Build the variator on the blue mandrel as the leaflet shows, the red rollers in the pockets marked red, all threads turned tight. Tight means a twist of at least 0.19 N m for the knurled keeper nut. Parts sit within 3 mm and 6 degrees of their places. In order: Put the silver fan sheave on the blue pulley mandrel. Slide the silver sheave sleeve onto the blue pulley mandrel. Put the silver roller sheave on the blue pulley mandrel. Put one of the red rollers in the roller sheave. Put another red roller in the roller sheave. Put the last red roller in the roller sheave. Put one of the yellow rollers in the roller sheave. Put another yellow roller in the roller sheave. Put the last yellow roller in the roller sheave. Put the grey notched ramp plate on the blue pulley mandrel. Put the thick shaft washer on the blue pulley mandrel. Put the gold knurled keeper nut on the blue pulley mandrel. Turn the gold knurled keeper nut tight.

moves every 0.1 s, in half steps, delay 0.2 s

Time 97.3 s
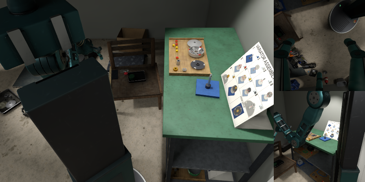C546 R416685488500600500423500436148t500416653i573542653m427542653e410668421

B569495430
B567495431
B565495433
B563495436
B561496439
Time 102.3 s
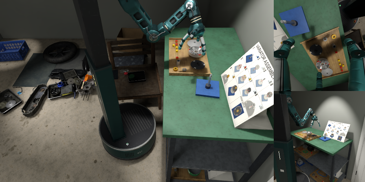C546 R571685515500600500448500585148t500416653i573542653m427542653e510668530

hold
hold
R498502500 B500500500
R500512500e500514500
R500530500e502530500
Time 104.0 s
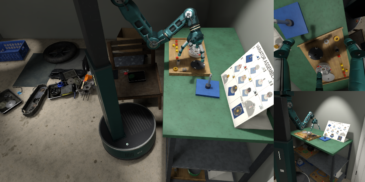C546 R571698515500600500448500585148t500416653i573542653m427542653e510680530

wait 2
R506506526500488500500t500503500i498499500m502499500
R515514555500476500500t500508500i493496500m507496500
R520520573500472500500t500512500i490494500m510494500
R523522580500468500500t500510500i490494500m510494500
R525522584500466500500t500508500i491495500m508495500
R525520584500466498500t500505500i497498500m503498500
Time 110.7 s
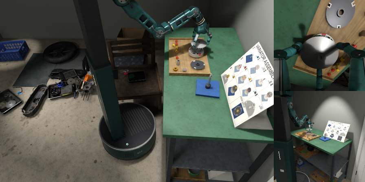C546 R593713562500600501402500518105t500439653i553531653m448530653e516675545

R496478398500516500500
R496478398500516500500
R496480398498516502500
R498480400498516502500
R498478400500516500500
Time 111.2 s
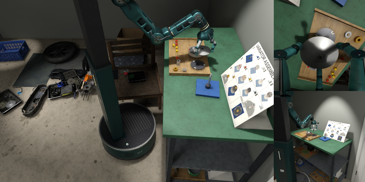C546 R593708536500600501405500530105t500439653i553531653m448530653e515676535

R496478398500514500500
R496478400498514500500
R496480400498516500500
R496480400498516500500
R496478400500514500500
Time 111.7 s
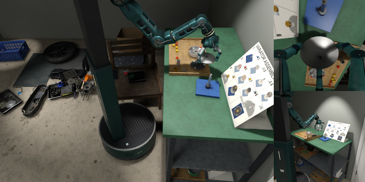C546 R592702505500600500411500545105t500439653i553531653m448530653e518674521

R496480404500512500500
R497488418498510500500
R498498438498508500500
R498512464
R499520486500502498500
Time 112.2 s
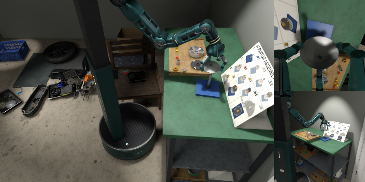C546 R591698480500600500417500555105t500439653i553531653m448530653e521669510

R498516498
hold
R500498500
hold
hold
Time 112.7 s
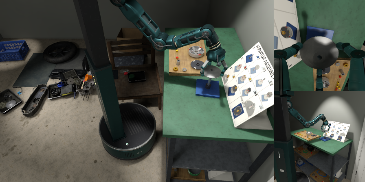C546 R591702477500600500418500557105t500439653i553531653m448530653e520670509

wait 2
R500500500
R502504500
R504508500
R504508500m519491499
R502508500m519491499
R500508500m519491499
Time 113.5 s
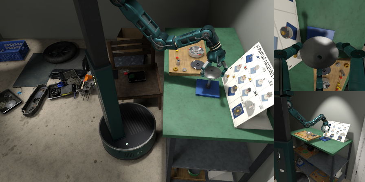C546 R592703477500600500418500557105t500439653i553531653m448530653e520670509

R498510500m519491499
R498510500m519491499
R498510500m519491499
R500508502m519491499
R500508502m519491499
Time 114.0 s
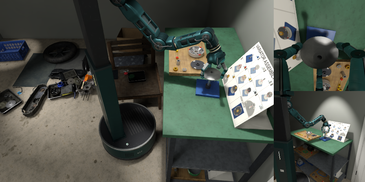C546 R592707477500600500418500557105t500439653i553531653m448530653e519670509

R500508500m519491499
Rm519491499
Rm519491499
Rm519491499
Rm519491499
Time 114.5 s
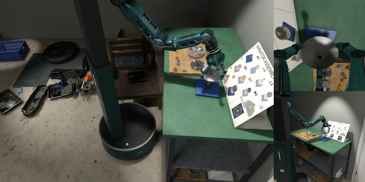C546 R592709477500600500418500557105t500439653i553531653m448530653e519671510

R500504502m519491499
R500524502m519491499
R498540500m519491499
R500548500m519491499
R500548500m519491499
R500544500m519491499
R500538500m519491499
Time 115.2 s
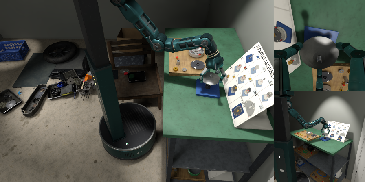C546 R592718477500600500418500557105t500439653i553531653m448530653e517673510

R500526500m519491499
R500516500m519491499
Rm519491499
Rm519491499
Rm519491499
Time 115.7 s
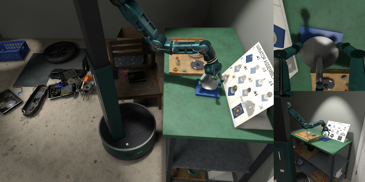C546 R592726477500600500418500557105t500439653i553531653m448530653e516673511

Rm519491499
R500500500t500509500i487492500m513494500
Rt500502500i497498500m503499500
Rt500499500i501500500m499500500
Rt500499500i501501500m499501500
Rt500498500i501501500m499501500
Rt500497500i502501500m498501500
Rt500495500i504503500m495503500
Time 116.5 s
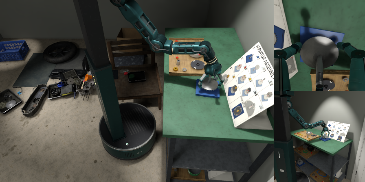C546 R592726477500600500418500557109t500437653i555532652m446531653e516673511

Rm496502500
Rt500498500i502501500
hold
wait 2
R498464502t500506500i497498500m503498500
R500426502t500512500i492495500m508495500
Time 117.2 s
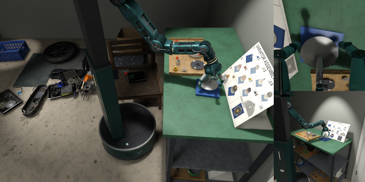C546 R592726477500600500418500557118t500432653i559534653m442533653e516673511

R500406502t500513500i490494500m510494500
R496404506t500508500i490494500m510494500
R489422519500502502500i490494500m510494500
R480446535500504502500t500502500i490494500m510494500
R466478556500506502500t500504500i490494500m510494500
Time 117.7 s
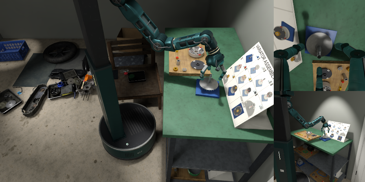C546 R592707477501600500418501557095t500445653i549528653m451528653e518671510

R455504575500506502500t500507500i490494500m510494500
R449520585500506502500t500510500i490494500m511494500
R446526589t500512500i489494500m511494500
R446528589502504500500t500512500i490494500m509495500
R447528587t500513500i495497500m505497500
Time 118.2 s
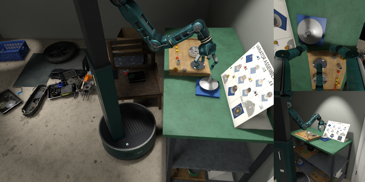C546 R580703496500600499421501561064t500454653i533519653m468519653e509680521

R447528587m501499500
R449528587t500506498i492495497m509495497
R449528587t500503500i498499500m501499500
R449526583500498502500t500505498i495497498m505497498
R453522575500496502500t500511497i490494496m510494496
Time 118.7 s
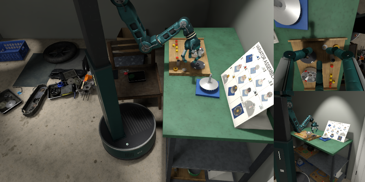C546 R567710518501600500422501562043t500469653i525515652m475514652e496687530

R462520562502494502500t500501500i499500500m500500501
R473514542i504502502m495503502
R484508527
R493506514
R498502504500498500500
